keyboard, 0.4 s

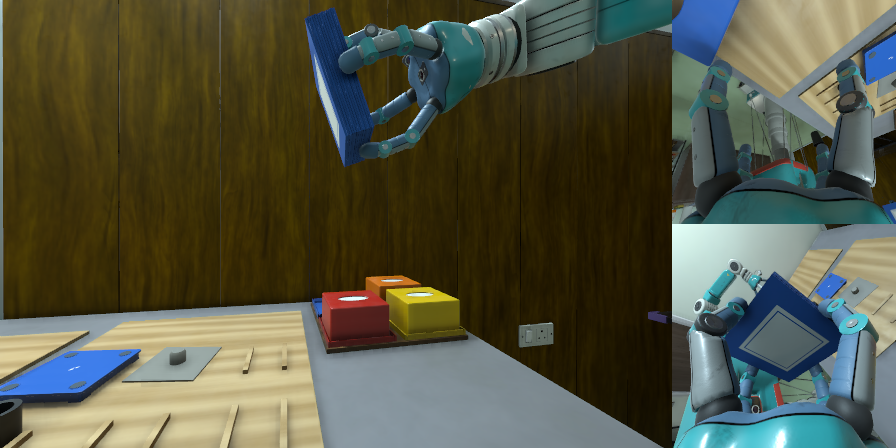R 17 -128 267, -94 33 1, 33 94 -10, 98, tips 0 -57 125, 54 0 124, 0 54 124, -55 0 124. L -570 60 146, 32 95 1, -22 6 97, 126, tips 0 73 123, 72 0 123, 0 -73 123, -73 0 123. Base. Head 0 0. Camera 243, 0 0 100, 100 0 0

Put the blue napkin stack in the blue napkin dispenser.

R> x15 thumb 0 1 0 middle 1 -1 0 L> a85 f35 s21 q3 j12 x1
